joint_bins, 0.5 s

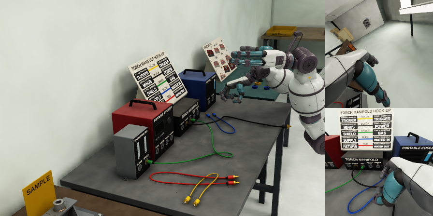R joints 26 30 -12 119 20 -76 68, 682 -226 122, 28 46 -84, 85 -53 0, 19, tips 24 31 133, 25 86 135, 8 54 93. L joints 45 -3 20 133 -2 -66 80, 693 376 547, 95 -31 10, -31 -95 -2, 119, tips 21 14 152, 30 -130 154, 6 -130 154. Torso joints 537. Base. Camera 834 1803 881, 10 -93 -36, -99 -9 -4

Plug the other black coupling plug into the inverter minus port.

124 157 128 128 203 155 70 40 128 128 128 128 128 128 128 128 128 129 128 128 128 128 127 128 255 128 128 128 128 128 128 128 128 128 127 128 128 128
